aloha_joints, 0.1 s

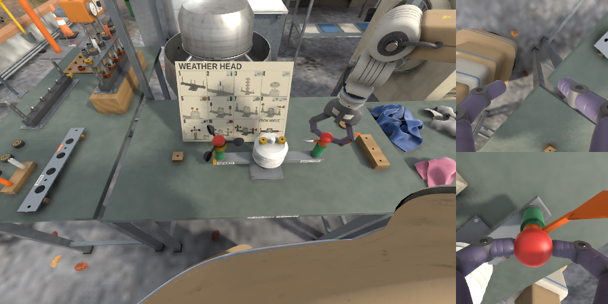R joints 117 69 -124 108 -78 6 -83, 321 -457 148, -1 1 -100, -87 -50 0, 29, tips 0 -22 128, 0 23 128. L joints 141 59 -133 117 -81 22 -19, 322 407 253, 0 0 -100, 94 34 0, 56, tips 0 37 146, 0 -36 146. Torso joints 598. Base. Camera 84 -28 598, 55 -22 -81, -37 -93 0
[2.464, 1.021, -2.323, 2.042, -1.417, 0.392, -0.335, 0.45, 0.000, 0.037, 0.146, 0.000, -0.036, 0.146, 2.035, 1.207, -2.172, 1.887, -1.359, 0.108, -1.452, 0.23, 0.000, -0.022, 0.128, 0.000, 0.023, 0.128, 0.598, 0.000, 0.000, 0.000]

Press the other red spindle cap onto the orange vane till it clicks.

[2.462, 1.019, -2.323, 2.039, -1.416, 0.393, -0.336, 0.45, 0.000, 0.037, 0.146, 0.000, -0.036, 0.146, 2.007, 1.204, -2.178, 1.877, -1.331, 0.093, -1.458, 0.11, 0.000, 0.000, 0.114, 0.000, -0.009, 0.109, 0.598, 0.000, 0.000, 0.001]
